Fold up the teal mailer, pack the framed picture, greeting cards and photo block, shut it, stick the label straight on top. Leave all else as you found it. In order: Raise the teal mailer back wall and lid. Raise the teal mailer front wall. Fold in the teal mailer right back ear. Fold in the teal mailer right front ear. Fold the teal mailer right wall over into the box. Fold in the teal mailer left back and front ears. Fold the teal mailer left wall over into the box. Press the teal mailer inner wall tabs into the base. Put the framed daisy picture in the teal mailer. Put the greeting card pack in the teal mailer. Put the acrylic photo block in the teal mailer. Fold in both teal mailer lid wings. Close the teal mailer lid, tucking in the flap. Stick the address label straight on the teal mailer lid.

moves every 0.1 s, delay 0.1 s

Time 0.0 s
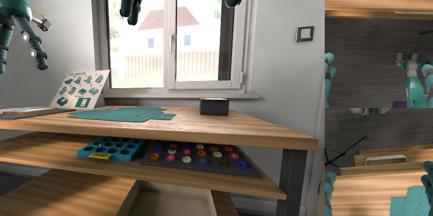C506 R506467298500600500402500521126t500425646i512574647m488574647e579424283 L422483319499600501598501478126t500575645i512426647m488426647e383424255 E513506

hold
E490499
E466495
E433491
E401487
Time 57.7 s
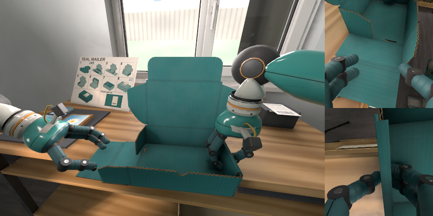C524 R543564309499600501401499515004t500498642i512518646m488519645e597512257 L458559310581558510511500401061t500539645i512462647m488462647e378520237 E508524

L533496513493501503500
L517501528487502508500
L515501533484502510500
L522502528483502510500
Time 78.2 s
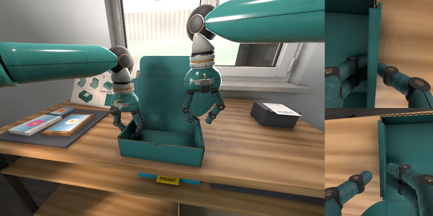C524 R530544329511599499402511515020t500481645i512518647m488518647e577487277 L472563339500600500401500515004t500503643i512482646m488482646e419502288 E508524

Lt500489494i500507498m500508498
Lt500500501i500501500m500501500
Lt500501500i500499500m500499500
Lt500503500i500497500m500497500
Lt500503499i500496500m500496500
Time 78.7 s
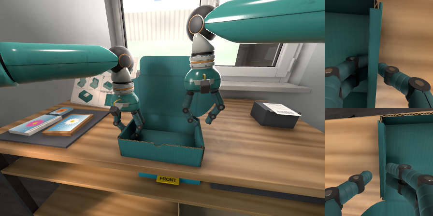C524 R529544329511599499402511515020t500481645i512518647m488518647e577487277 L472563339500600500401500515007t500505644i512481646m488481646e419502288 E508524

Lt500504500i500496500m500496500
R500500500 Lt500503500
Lt500510501i500501500m500501500
Lt500510501i500503500m500503500
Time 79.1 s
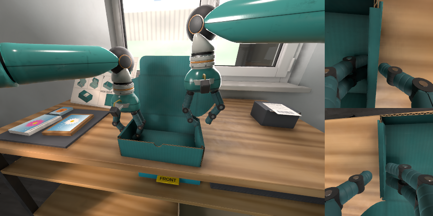C524 R529544329511599499402511515020t500481645i512518647m488518647e577487277 L472563339500600500401500515014t500508643i512478646m488477646e419502287 E508524

Lt500509501i500504500m500504500
L502489500500501503500t500505501
L506468499501502508500
L508455499502503509500
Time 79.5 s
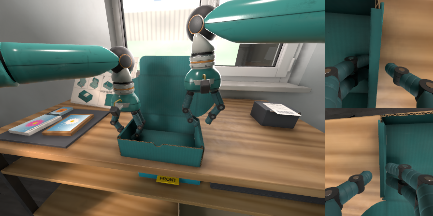C524 R529544329511599499402511515020t500481645i512518647m488518647e577487277 L472561339498600500401498515022t500519645i512480646m488480646e420501288 E508524

L505458499
L501473500500500502500
L499487500
hold
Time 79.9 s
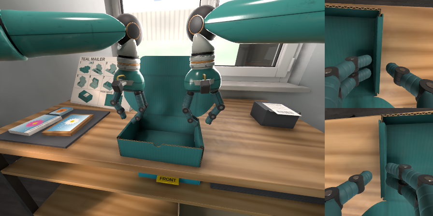C524 R529544329511599499402511515020t500481645i512518647m488518647e577487277 L474545339490599502402490517022t500520645i512481646m488481646e422493292 E508524

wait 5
L500500500
hold
hold
R499502499t500504500i500495500m500495500 L500501501t500496500i500504500m500504500
R498503498500501500500 L500502501
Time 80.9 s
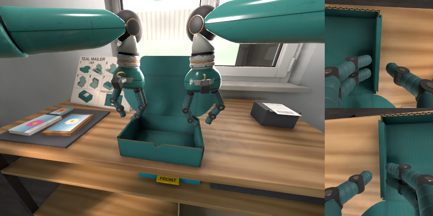C524 R529544329511599499402511515020t500481645i512518647m488518647e577487277 L474544339490599502402489517022t500519645i512481646m488481646e422493292 E508524

R498504498t500504500i500495500m500495500 L500502500t500496500i500504500m500504500
R498503498500501500500t500504500i500495500m500495500 L499503500t500496500i500504500m500504500
R498503498500502500500t500504500i500495500m500495500 L499503500t500496500i500504500m500504500
R499504498t500504500i500495500m500495500 L499503500t500496500i500504500m500504500
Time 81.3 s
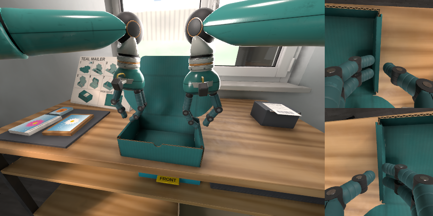C524 R529545328511599499402511516008t500486645i512512647m488512647e577488277 L474545339490599502402489517012t500514645i512486646m488486646e422493292 E508524

R499506499t500504500i500495500m500495500 L500505500t500496500i500504500m500504500
R500508499t500504500i500495500m500495500 L500508500t500496500i500504500m500504500
R500510500t500504500i500496500m500496500 L500510500t500496500i500504500m500505500
R500511500t500504501 L500511500t500496500i500504500m500505500
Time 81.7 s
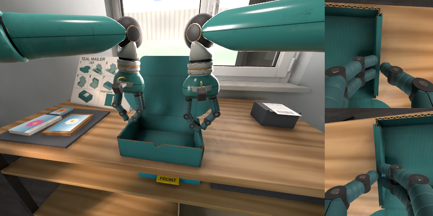C524 R528548328511599499402511517000t500491645i512507647m488507647e576489277 L474547339490599502402489517004t500510645i512490646m488490646e422494291 E508524

R501513500t500505498i500495498m500496498 L500513499t500496500i500504500m500505500
R502517500t500514493i500490495m500490495 L500514500t500499499i500501499m500501499
R503517500t500515492i500490496m500490496 L498514500t500496498i500502499m500502499
Rt500524486i500484492m500484492 Lt500495497i500502499m500502499
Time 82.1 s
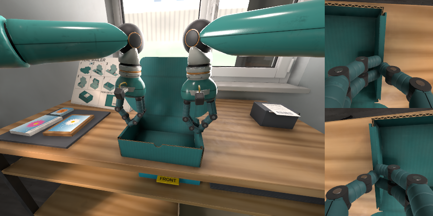C524 R527550329510599500402510517000t500492645i512502644m488502645e575490277 L475550340490599503402490517000t500507645i512495645m488495645e423496292 E508524

Rt500524485i500483492m500484492
Lt500494497i500503499m500503499
Rt500524486 Lt500493497
hold
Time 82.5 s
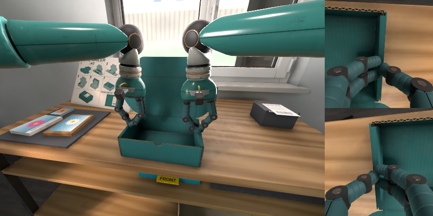C524 R527550329510599500402510517000t500493645i512501644m488501645e575490277 L475551340490599503402490517000t500507644i512495644m488495644e423496292 E508524

Lt500492497i500505499m500505499
R504513500t500522488i500486493m500486493 L497508501t500494497i500503499m500503499
R504508500t500507494i500500498m500500498 L497504501t500503500i500495501m500495501
R504499500t500489499i500515501m500515501 L497495501t500515502i500484502m500484502
R503485500t500482501i500522502m500522502 L497481501t500520502i500483502m500483502
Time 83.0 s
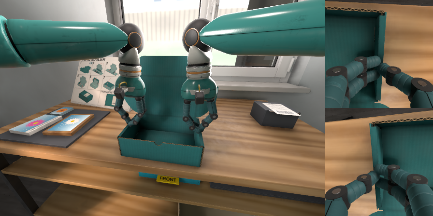C524 R528550328511599499402511517000t500493644i512502644m488503644e575490277 L475550339490599502402490517000t500507643i512493644m488494644e423495291 E508524

R509474494502500501500t500479503i500524503m500524503 L496470493502500499500t500518502i500482502m500481502
R523474479505499502500t500487502i500515502m500515502 L490472475506500496500t500509501i500490501m500490501
R536486466506499502500t500495501i500506501m500506501e558496477 L485483460508499495500t500503500i500495500
R541490463507499502500t500499500i500501500m500501500 L483486456508498494500i500499500m500499500e452500479
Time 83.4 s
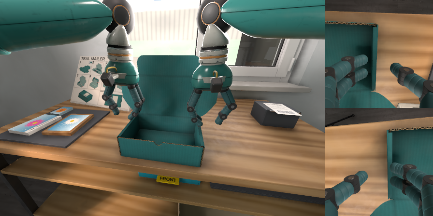C524 R533541324509600502402509517033t500474645i512524646m488524647e585487275 L472540335492600506402491517034t500526646i512475646m488475646e416493290 E508524

R541490464507498502500 L483486457508499493500
R540490464507498502500 L483487456508499493500
R540489464507498502500 L486490464507499495500
R541489464507498502500 L492495481
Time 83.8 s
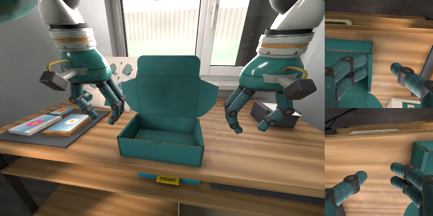C524 R552535308506598516401503515035t500473646i512525647m488525647e610486261 L465533314502598522401499514035t500526645i512474646m488474647e397492280 E508524

R533492471506499502500 L499500495
R517497486
R504501497
R499502500
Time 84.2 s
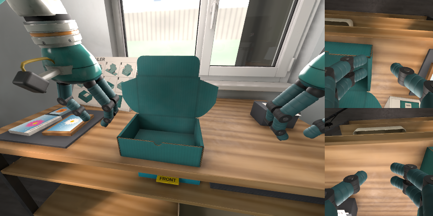C524 R563532298503597524401500514035t500473645i512525646m488525647e625481245 L464532312503597523401500514035t500526645i512474646m488474647e392492278 E508524

hold
hold
hold
L500502500
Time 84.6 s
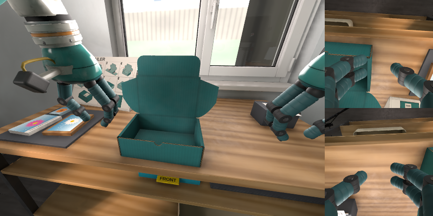C524 R563532298503597523401500514035t500473645i512525646m488525647e625482245 L464532312503597523401500514035t500526645i512474646m488474647e393492278 E508524

R501501500
R501501500
hold
hold
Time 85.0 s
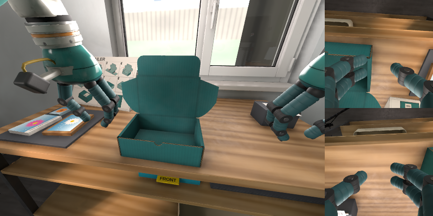C524 R563532298503597523401500514035t500473645i512525646m488525647e625481245 L464532312503597523401500514035t500526645i512474646m488474647e393492278 E508524

B500501498
B501505490
B502511478
B503518466
B504524456
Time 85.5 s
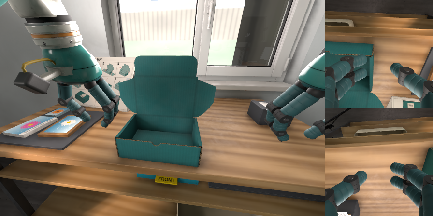C524 R563532298503597523401500514035t500473645i512525646m488525647e624482245 L464532312503597523401499514035t500526645i512474646m488474647e392492278 E508524

B505529447
B506532440
B507533436
B507534434
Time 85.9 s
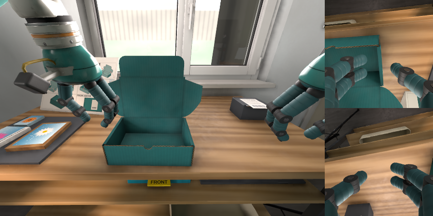C524 R563532298503597523401500514035t500473645i512525646m488525647e625482245 L464532312503597523401500514035t500526645i512474646m488474647e393492278 E508524

B507535434
B507534435
B507531439
B505527447
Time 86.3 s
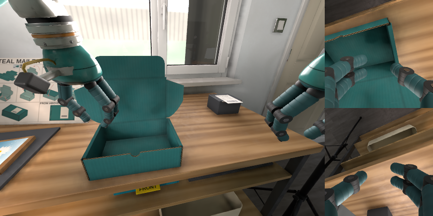C524 R563532298503597523401500514035t500473645i512525646m488525647e624482243 L464532312503597523401499514035t500526645i512474646m488474647e393492281 E508524

B504523455
B503518466
B502512478
B501506490
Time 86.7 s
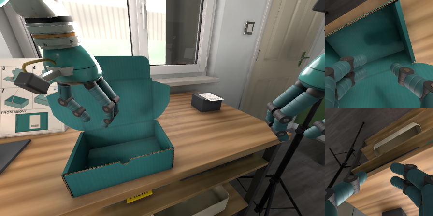C524 R563532298503597523401500514035t500473645i512525646m488525647e625482245 L464532312503597523401500514035t500526645i512474646m488474647e393492278 E508524

hold
hold
hold
hold
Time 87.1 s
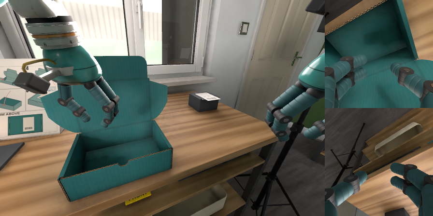C524 R563533298503597523401500514035t500473645i512525646m488525647e625482245 L464532312503597523401500514035t500526645i512474646m488474647e393492278 E508524

hold
hold
hold
E505500
E526501
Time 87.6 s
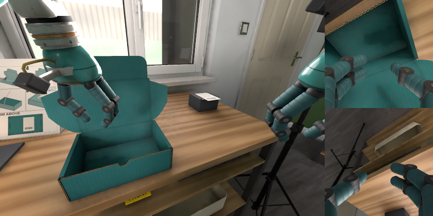C524 R563533298503597523401500514035t500473645i512525646m488525647e625482245 L464532312503597523401500514035t500526645i512474646m488474647e393492278 E508524

E558501
E591501
E611501
E612501
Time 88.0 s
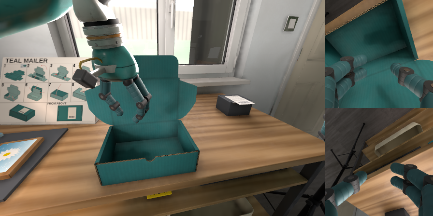C524 R579532281509597522408500538035t500473645i512525646m488525647e626482214 L487532319508597521408500538035t500526645i512474646m488474647e409492304 E523524

E594501
E561501
hold
hold
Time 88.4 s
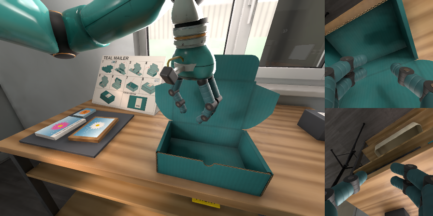C524 R594532248516597517428500570035t500473645i512525646m488525647e612481169 L522532318516597517428500570035t500526645i512474646m488474647e444492333 E544524

hold
hold
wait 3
Lt500510502i500490502m500490502
Lt500535502i500469502m500469502
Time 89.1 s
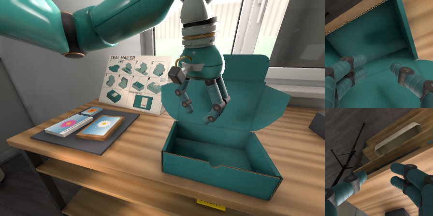C524 R594532246517597516430500571035t500473645i512525646m488525647e611481166 L524532317516597516430500571035t500527645i512474646m488474647e447492334 E546524

Lt500557492i500447495m500447495
Lt500560481i500437483m500437483
Lt500544479m500453481
Lt500524485i500472484m500472484
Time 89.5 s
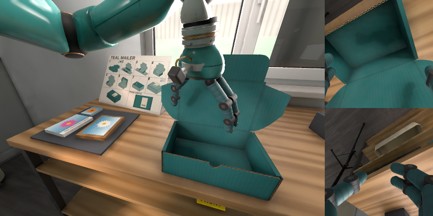C524 R594532246517597516430500571035t500473645i512525646m488525647e611481166 L524532317516597516430500571126t500586637i512416641m488416641e447492334 E546524

Lt500511492
Lm500495496
Li500498498
L499500500t500500499i500501500m500501500
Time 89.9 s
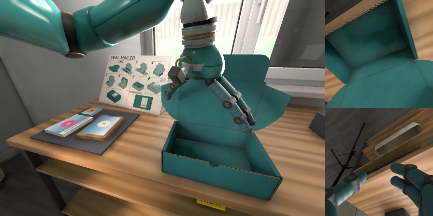C524 R594532246517597516430500571035t500473645i512525646m488525647e611481166 L524532317516597516430500571126t500601627i512398629m488398629e447492334 E546524

L482503497499505501500t500490508i500511506m500511506
L457508494499512503500t500497503i500502502m500502502
L442511501498517504500t500499501i500501501m500501501
L438512512498518504500t500496504i500505503m500505503
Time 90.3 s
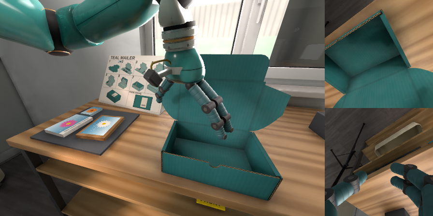C524 R594532246517597516430500571035t500473645i512525646m488525647e610481166 L515534316515598515436499577126t500596631i512404633m488404633e438491334 E546524

L441512522498517504500t500491506i500508505m500508505
L443512527498517505500t500497502i500499499m500499499
L444511530498518505500t500497502i500499499m500499499
L444511532498518504500t500491505i500504502m500504502
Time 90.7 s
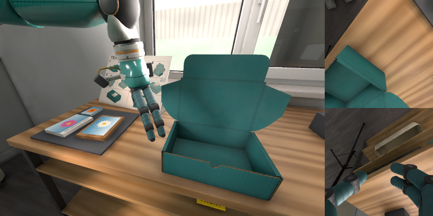C524 R594532246517597516430500571035t500473645i512525646m488525647e611481166 L487540325512599508461497592126t500592634i512406634m488406634e409476327 E546524

L445511534498518504500t500500501i500504502m500504502
L446511535498518504500t500496503m500503502
L447511536499518504500t500505497m500500499
L447511535499517504500m500500499
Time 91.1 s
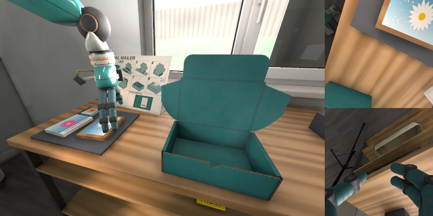C524 R594532246517597516430500571035t500473645i512525646m488525647e611481166 L466544338508600503484498599126t500589637i512410636m488409636e397453317 E546524

L447511535499518505500
L447511536499518505500m500499500
L462508526499513503500
L484503511
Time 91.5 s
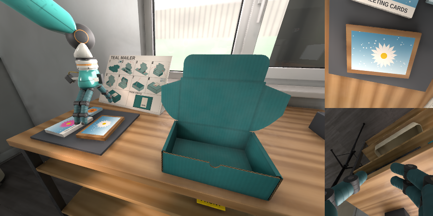C524 R594532246517597516430500571035t500473645i512525646m488525647e611481166 L441549355501600500512500599126t500592634i512410636m488409635e397445314 E546524

hold
hold
hold
hold
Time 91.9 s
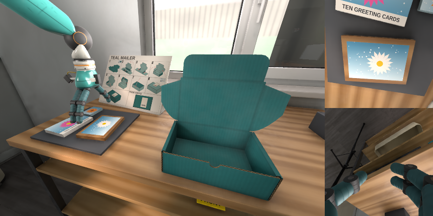C524 R594532246517597516430500571035t500473645i512525646m488525647e611481166 L439549356500600500515500599126t500592634i512410636m488409635e397445314 E546524

L500500500
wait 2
L504511499500501500500
L509522498
L510528498500501500500
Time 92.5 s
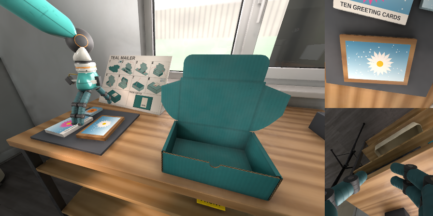C524 R594532246517597516430500571035t500473645i512525646m488525647e611481166 L440552356500600500516500599126t500592634i512410636m488409635e397447315 E546524

L510526498500501500500
L506521498
L502515499
L500513500
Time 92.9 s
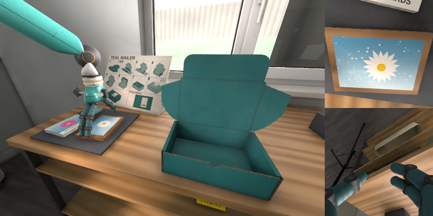C524 R594532246517597516430500571035t500473645i512525646m488525647e611481166 L443562355500600500516500599126t500592634i512410636m488409635e396459318 E546524

L500512500
L500507500
L500502500
hold
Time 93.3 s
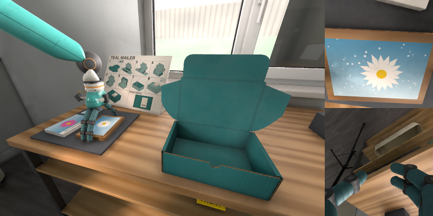C524 R594532246517597516430500571035t500473645i512525646m488525647e611481166 L443566355500600500516500599126t500592634i512410636m488409635e395464318 E546524

hold
Lt500491506i500509506m500509506
Lt500488509i500512509m500513509
Lt500488508i500512508m500513508
Lt500487507i500499499m500502501
Lt500494503i500506503m500504502
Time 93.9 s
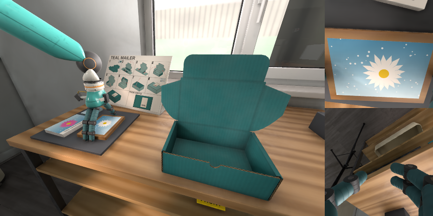C524 R594532246517597516430500571035t500473645i512525646m488525647e611481166 L443566355501600500516500599126t500586640i512417642m488417642e395463318 E546524

Lt500484507i500514506m500512505
Lt500475509i500524509m500522508
Lt500471509i500525508m500524508
Lt500471509i500524508
hold
Lm500521507
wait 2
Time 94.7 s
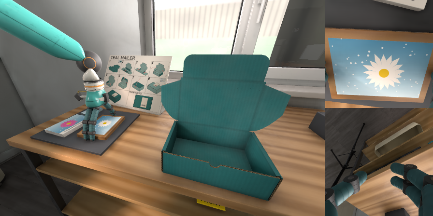C524 R594532246517597516430500571035t500473645i512525646m488525647e611481166 L443565355500600500516500599126t500583641i512419643m488419642e395463318 E546524

L500497499
L500490499
L500482500
L503476498500499500500
L516477486500492501500
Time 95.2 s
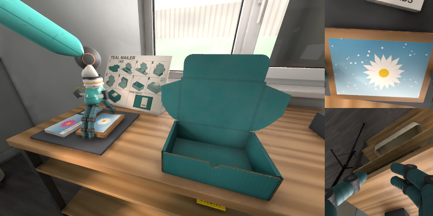C524 R594532246517597516430500571035t500473645i512525646m488525647e611481166 L443561355500600500516500599126t500583641i512419643m488419642e396459318 E546524

L531480473500483501500
L539482467500479500500
L540483466500479500500
L541484466500479500500
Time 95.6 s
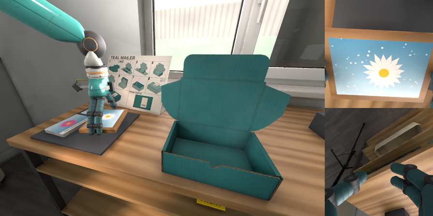C524 R594532246517597516430500571035t500473645i512525646m488525647e611481166 L454553345500600500496500600126t500583641i512419643m488419642e397456318 E546524

L541485467500478500500
L543486468500478500500e519533516
L544487469500478500500
L546487470500478500500
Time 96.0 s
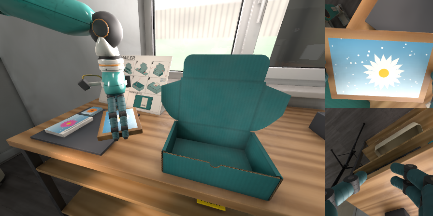C524 R594532246517597516430500571035t500473645i512525646m488525647e611481166 L472546331500600501465499594126t500583641i512419643m488419642e401467323 E546524

L546489471500479500500
L548491474500479500500
L549492476500479500500
L551494480500478500500
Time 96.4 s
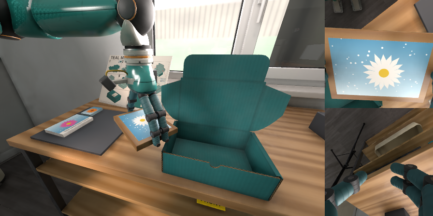C524 R594532246517597516430500571035t500473645i512525646m488525647e611481166 L492542319500600501437500578126t500583641i512419643m488419642e419484331 E546524

L553496484500478500500
L554500489500479500500e559511503
L555503494500479500500e556502500
L554506501500478499500e551503496
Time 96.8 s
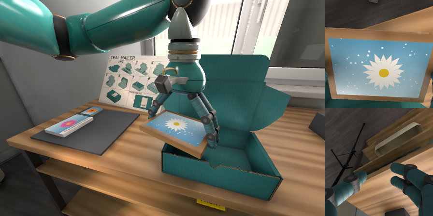C524 R594532246517597516430500571035t500473645i512525646m488525647e611481166 L515540312500600500416500554126t500583641i512419643m488419642e445493334 E546524

L550509507500480499500
L531519508500488499500
L512527507
L501532505
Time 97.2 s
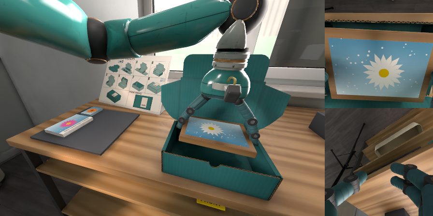C524 R594532246517597516430500571035t500473645i512525646m488525647e610481166 L534545314499600500405500530126t500583641i512419643m488419642e463496331 E546524

L499533503
L500531501
L500531501500500500500
L500524501
